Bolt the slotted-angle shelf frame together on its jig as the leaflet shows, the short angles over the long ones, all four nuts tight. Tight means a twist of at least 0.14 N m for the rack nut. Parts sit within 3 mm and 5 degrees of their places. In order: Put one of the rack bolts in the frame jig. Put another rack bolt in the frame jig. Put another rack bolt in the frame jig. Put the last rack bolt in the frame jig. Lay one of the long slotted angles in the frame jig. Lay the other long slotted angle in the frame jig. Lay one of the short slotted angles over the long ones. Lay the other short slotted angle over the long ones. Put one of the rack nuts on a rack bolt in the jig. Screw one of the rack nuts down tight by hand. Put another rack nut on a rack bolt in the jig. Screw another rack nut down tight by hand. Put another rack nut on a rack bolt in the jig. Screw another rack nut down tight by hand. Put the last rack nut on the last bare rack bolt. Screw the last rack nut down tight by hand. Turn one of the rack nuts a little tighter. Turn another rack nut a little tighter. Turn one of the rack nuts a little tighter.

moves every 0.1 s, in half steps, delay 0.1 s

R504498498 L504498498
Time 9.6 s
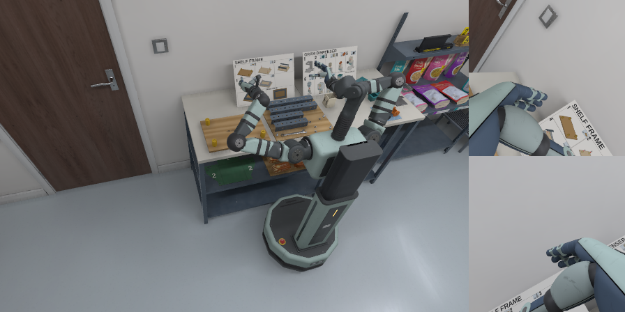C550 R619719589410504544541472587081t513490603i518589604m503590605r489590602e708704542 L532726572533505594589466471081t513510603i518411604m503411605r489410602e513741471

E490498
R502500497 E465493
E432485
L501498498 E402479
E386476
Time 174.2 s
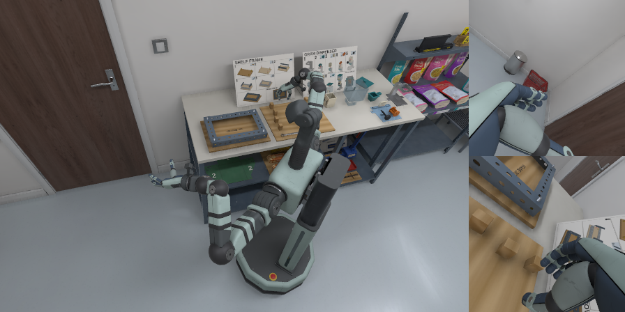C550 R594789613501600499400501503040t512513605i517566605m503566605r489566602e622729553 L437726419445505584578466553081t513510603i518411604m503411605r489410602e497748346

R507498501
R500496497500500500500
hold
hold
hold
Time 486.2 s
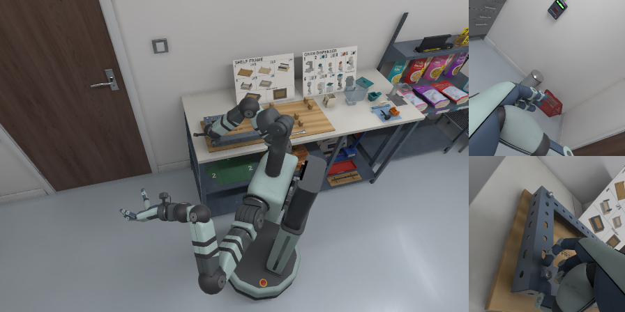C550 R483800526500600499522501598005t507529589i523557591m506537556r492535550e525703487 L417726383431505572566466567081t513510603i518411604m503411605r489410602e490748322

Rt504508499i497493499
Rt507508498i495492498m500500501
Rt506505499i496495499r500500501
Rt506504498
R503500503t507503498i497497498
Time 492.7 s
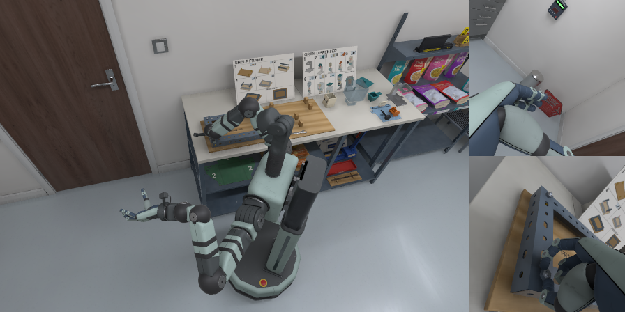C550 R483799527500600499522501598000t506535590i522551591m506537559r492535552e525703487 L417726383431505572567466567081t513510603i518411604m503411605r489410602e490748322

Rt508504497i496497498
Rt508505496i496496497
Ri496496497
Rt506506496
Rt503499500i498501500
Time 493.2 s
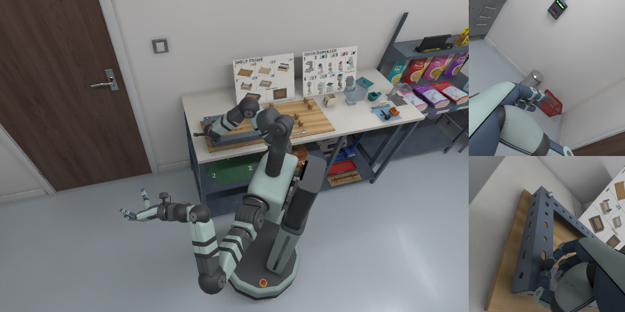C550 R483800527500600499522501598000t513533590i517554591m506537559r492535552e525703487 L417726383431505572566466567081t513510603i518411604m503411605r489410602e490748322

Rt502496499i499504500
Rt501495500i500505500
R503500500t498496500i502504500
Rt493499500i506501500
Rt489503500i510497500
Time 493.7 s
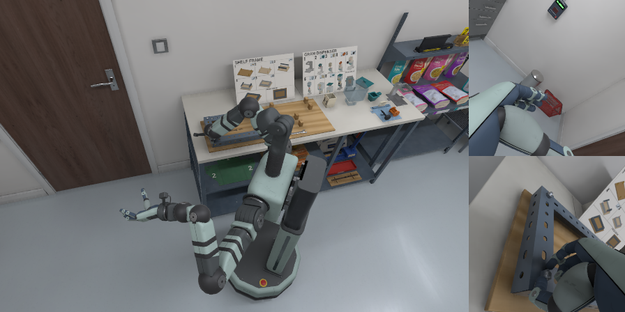C550 R483800527500600499522501598008t515528589i515559591m506537559r492535552e525703487 L417726383431505572566466567081t513510603i518411604m503411605r489410602e490748322

Rt489505500i510495500
Rt494506500i506494500
Rt500507499i500493499
Rt505508498i496492498
Rt506507498i495493498
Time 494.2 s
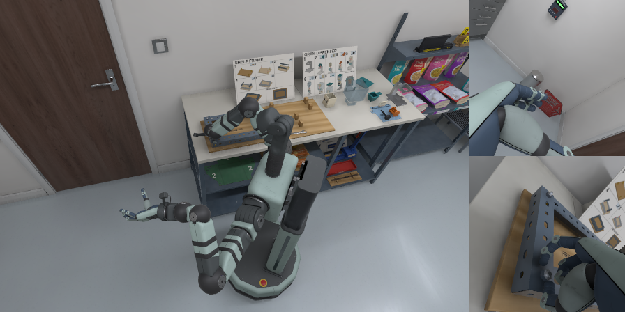C550 R483800527500600499522501598000t504535589i525552591m506537559r492535552e525703487 L417726383431505572566466567081t513510603i518411604m503411605r489410602e490748322

Rt506504499i496496499
Rt506504498i497497498
Rt507503497i497497498
Rt507504497i496497498
Rt508504497i496497498
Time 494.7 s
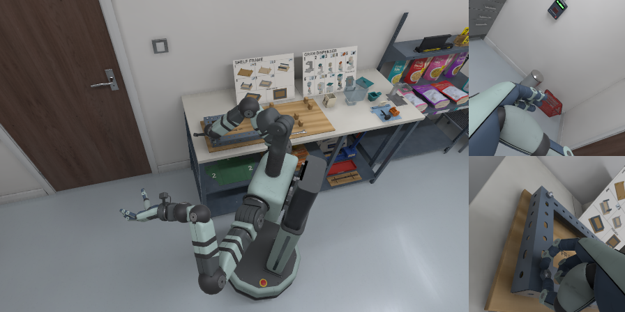C550 R483799526500600499522501598000t507535590i522551591m506537559r492535552e525703487 L417726383431505572566466567081t513510603i518411604m503411605r489410602e490748322

Rt507505496i495497497
Rt507505496
hold
Ri499494498
Rt502498500i499502500
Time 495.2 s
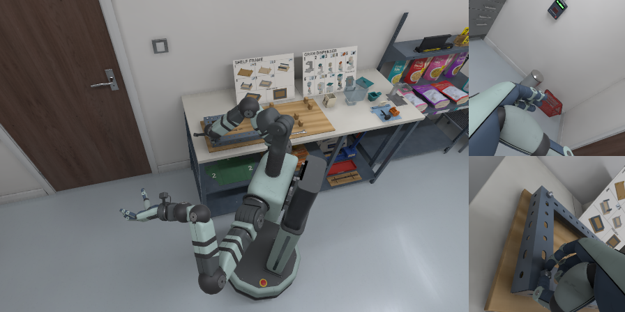C550 R483800527500600499522501598001t514533589i516554591m506537559r492535552e525703487 L417726383431505572566466567081t513510603i518411604m503411605r489410602e490748322

Rt502495500i499505500
Rt500495500i500505500
Rt495497500i504503500
Rt490501500i509499500
Rt488504500i511495500
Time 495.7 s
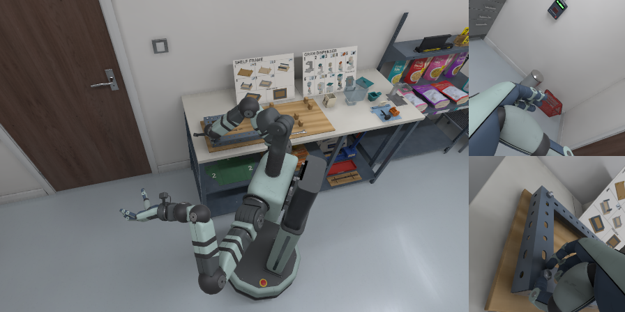C550 R483800527500600499522501598007t515528589i515559591m506537559r492535552e525703487 L417726383431505572566466567081t513510603i518411604m503411605r489410602e490748322

Rt492506500i508494500
Rt498507499i502494499
Rt504508498i497493498
Rt506508498i495492498
Rt506505499i496495499
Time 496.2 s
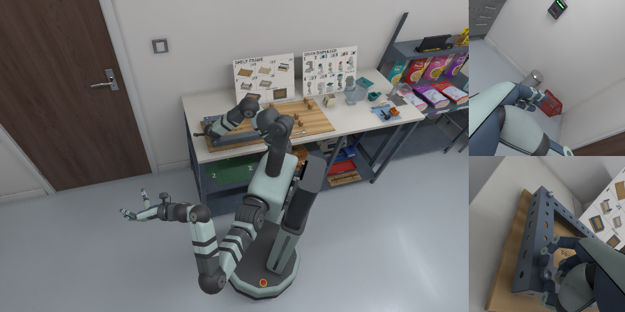C550 R483800526500600499522501598000t505536589i524551590m506537559r492535552e525703487 L417726383431505572566466567081t513510603i518411604m503411605r489410602e490748322

Ri497497499
Rt506504498i496497498
Rt507504497i496497498
Rt508504497
Rt508504496i496496497
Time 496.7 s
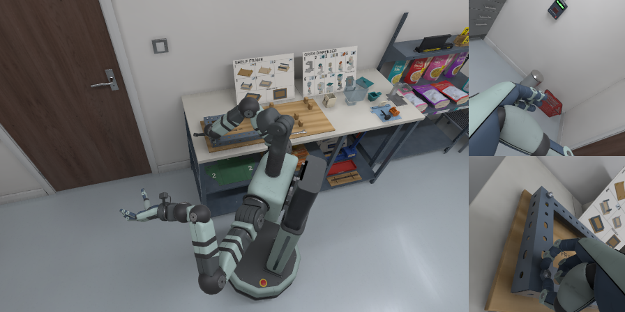C550 R483799526500600499522501598000t507535590i521552592m506537559r492535552e525703487 L417726383431505572566466567081t513510603i518411604m503411605r489410602e490748322

Rt507505496i496496497
Rt507505496
Rt505506497
Rt503499500i499501500
Rt501496500i499504500
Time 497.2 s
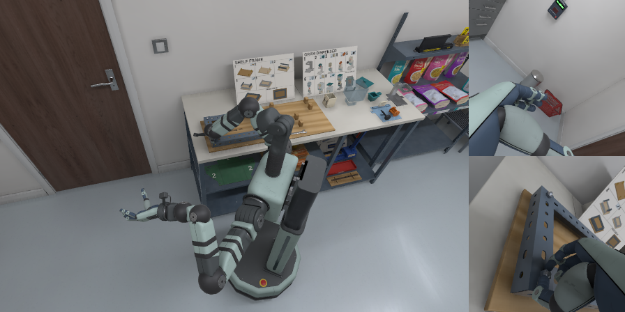C550 R483800527500600499522501598001t515533590i515554591m506537559r492535552e525703487 L417726383431505572566466567081t513510603i518411604m503411605r489410602e490748322

Rt501495500i499505500
Rt497496500i502504500
Rt492499500i507500500
Rt488503500i510497500
Rt489505500i510495500
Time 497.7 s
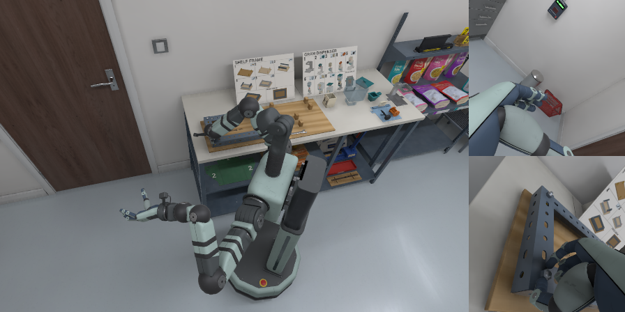C550 R483800526500600499522501598008t513528590i517559591m506537559r492535552e525703487 L417726383431505572566466567081t513510603i518411604m503411605r489410602e490748322

Rt495506499i505494499
Rt502507499i499493499
Rt506508498i495492498
Rt507506498
hold
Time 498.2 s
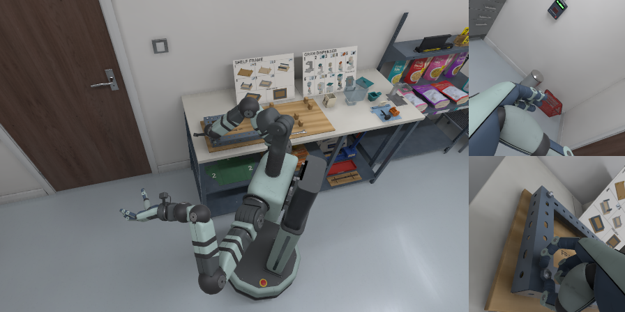C550 R483800526500600499522501598000t505535589i523550590m506537559r492535552e525703487 L417726383431505572566466567081t513510603i518411604m503411605r489410602e490748322

Rt506504498i497497498
Rt506504498
Rt507504497i496497498
Rt508504497i496497498
Rt508505496i496496497
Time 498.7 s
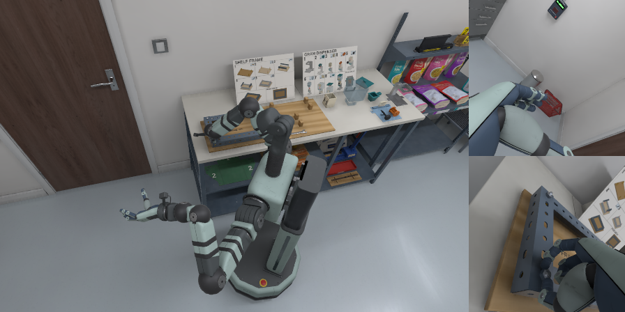C550 R483799527500600499522501598000t508534590i520553591m506537559r492535552e525703487 L417726383431505572566466567081t513510603i518411604m503411605r489410602e490748322

Rt507505496i496495497
hold
Rt503499500i498500500
Rt502497500i499503500
Rt501495500i499505500
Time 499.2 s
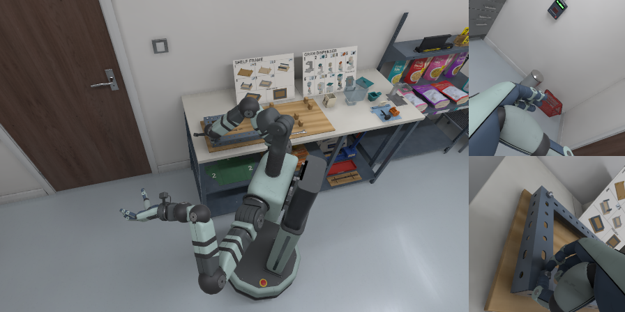C550 R483800527500600499522501598001t515532589i515554591m506537559r492535552e525703487 L417726383431505572566466567081t513510603i518411604m503411605r489410602e490748322

Rt499496500i501504500
Rt494498500i505502500
Rt490502500i510498500
Rt489505500i511495500
Rt493506499i507494499
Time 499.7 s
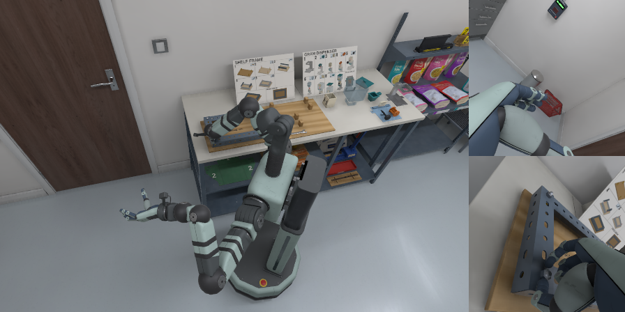C550 R483800527500600499522501598006t509529590i521558592m506537559r492535552e525703487 L417726383431505572566466567081t513510603i518411604m503411605r489410602e490748322

Rt499507499i501494499
Rt504508498i496493498
Rt506507498i495493498
Rt506505499
Ri497497499
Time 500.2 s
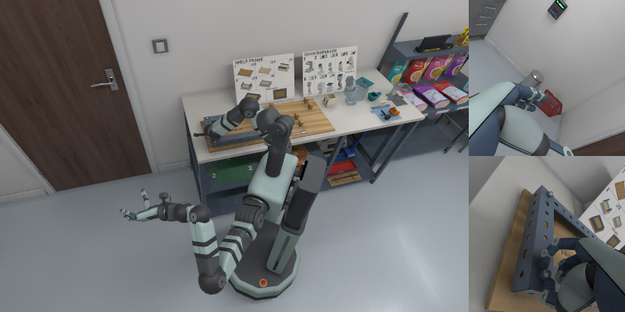C550 R483800526500600499522501598000t505536589i523550590m506537559r492535552e525703487 L417726383431505572566466567081t513510603i518411604m503411605r489410602e490748322

R503502503t507503498i497497498
Rt507503497i496497498
Rt508504497i496497498
Rt508505496i496496497
Rt507505496i496496497
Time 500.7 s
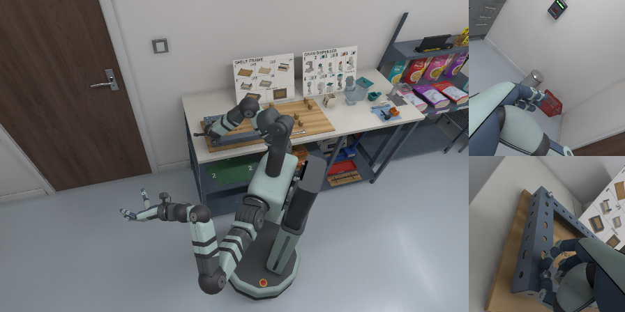C550 R483800527500600499522501598000t509533590i520553591m506537559r492535552e525703487 L417726383431505572566466567081t513510603i518411604m503411605r489410602e490748322

Rt506506496
Rt505506497
Rt503499500i499502500
Rt502496500i499505500
Rt500495500
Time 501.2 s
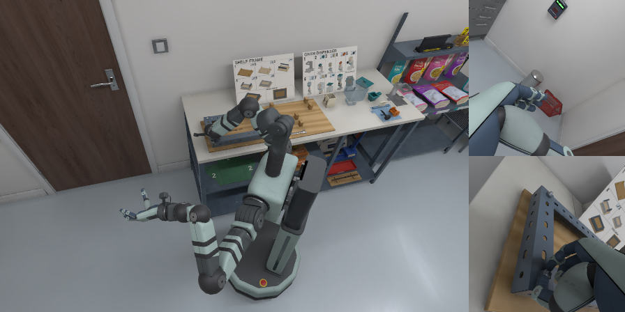C550 R483800527500600499522501598001t515532590i515554591m506537559r492535552e525703487 L417726383431505572566466567081t513510603i518411604m503411605r489410602e490748322

Rt496496500i503503500
Rt491500500i508499500
Rt488504500i511496500
Rt491506500i509494500
Rt496506499i503494499
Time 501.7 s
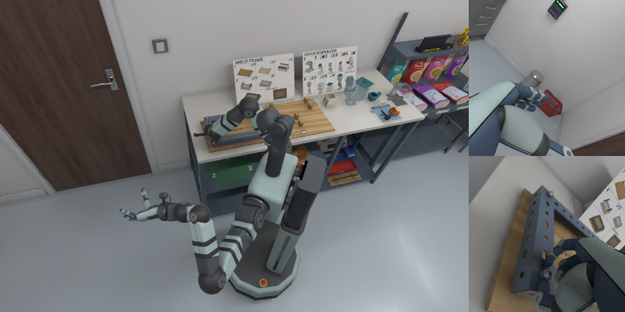C550 R483800527500600499522501598006t508529590i522558591m506537559r492535552e525703487 L417726383431505572566466567081t513510603i518411604m503411605r489410602e490748322

Rt503507499i498493499
Rt506508498i495493498
Rt506506499
Ri497497499
Rt506504497i497497498
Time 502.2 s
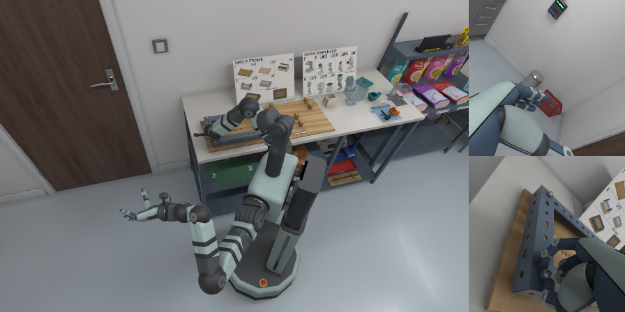C550 R483800526500600499522501598000t506536590i523550591m506537559r492535552e525703487 L417726383431505572566466567081t513510603i518411604m503411605r489410602e490748322

Rt507503497i496497498
Rt508504497i496497498
Rt508504497i496497498
Rt507505496i496496497
Rt506506496
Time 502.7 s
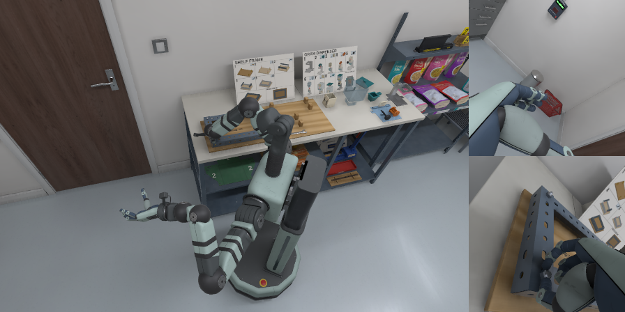C550 R483800527500600499522501598000t510533590i519553591m506537559r492535552e525703487 L417726383431505572566466567081t513510603i518411604m503411605r489410602e490748322

Rt505506496
Rt503500500i499501500
Rt502497499i499504500
Rt501495500i499505500
Rt498496500i501504500
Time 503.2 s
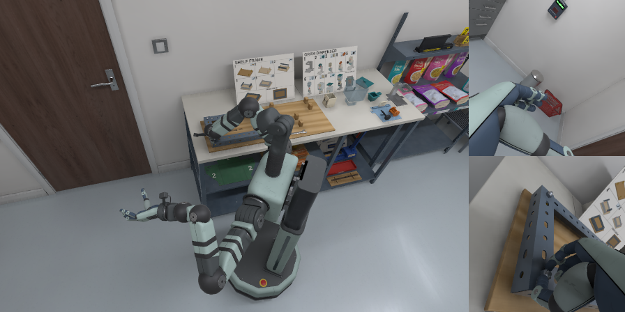C550 R483800527500600499522501598002t515532590i515556591m506537559r492535552e525703487 L417726383431505572566466567081t513510603i518411604m503411605r489410602e490748322

Rt493498500i506501500
Rt489503500i510497500
Rt489505500i511495500
Rt494506499i506494499
Rt500507499i500494499
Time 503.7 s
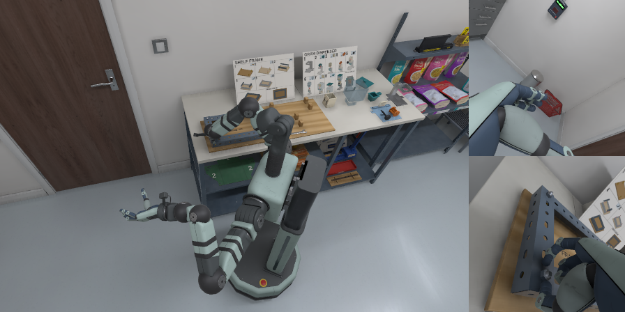C550 R483800527500600499522501598003t504531590i525556591m506537559r492535552e525703487 L417726383431505572566466567081t513510603i518411604m503411605r489410602e490748322

Rt505508498i495492498
Rt506507498i495493498
Rt506504499i496496499
R501500502
Rt507503498i497497498
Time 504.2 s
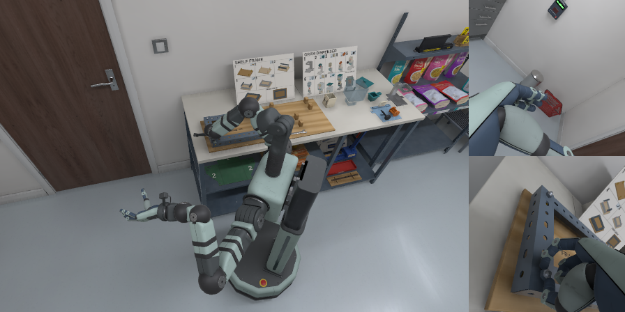C550 R483800526500600499522501598000t505536589i523550591m506537559r492535552e525703487 L417726383431505572566466567081t513510603i518411604m503411605r489410602e490748322

Rt508504497i497497498
Ri496497497
Rt508505496i496496497
Rt507505496i496495497
hold
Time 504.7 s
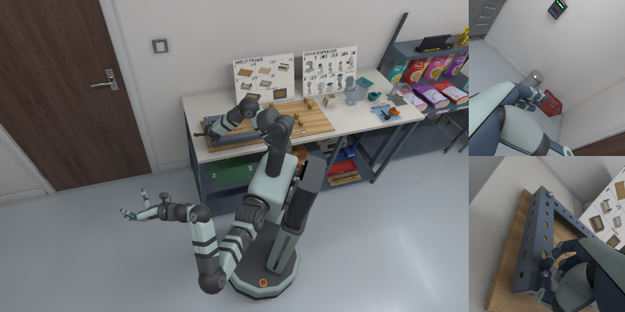C550 R483800527500600499522501598000t511534590i518554591m506537559r492535552e525703487 L417726383431505572567466567081t513510603i518411604m503411605r489410602e490748322

Rt505506497i499494498
Rt502498500i499502500
Rt502495500i499505500
Rt500495500i500505500
Rt495497500i504503500
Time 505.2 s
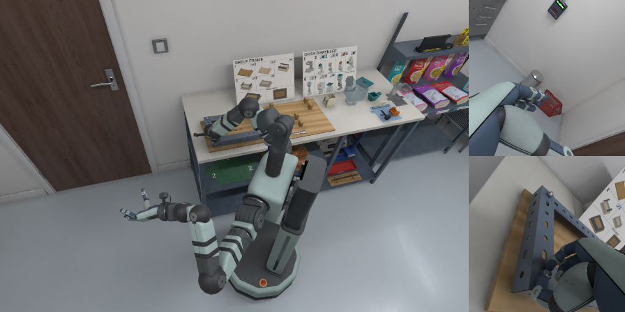C550 R483800527500600499522501598003t516531590i515556591m506537559r492535552e525703487 L417726383431505572566466567081t513510603i518411604m503411605r489410602e490748322

Rt490501500i509499500
Rt488504500i511495500
Rt492506499i508494499
Rt498507499i502494499
Rt504508498i497493498
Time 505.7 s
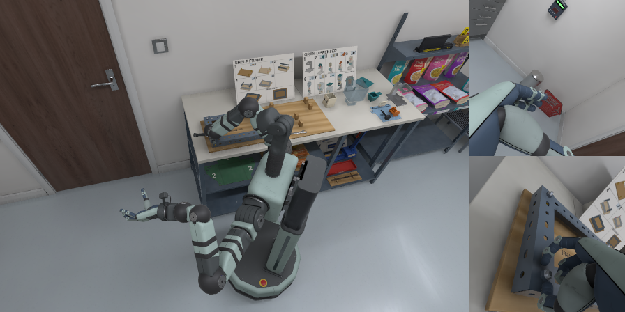C550 R483800527500600499522501598001t504532589i526554591m506537559r492535552e525703487 L417726383431505572566466567081t513510603i518411604m503411605r489410602e490748322

Rt506508498i495493498
Rt506505499
Ri497497499
Rt507503498i497497499
Ri496497498
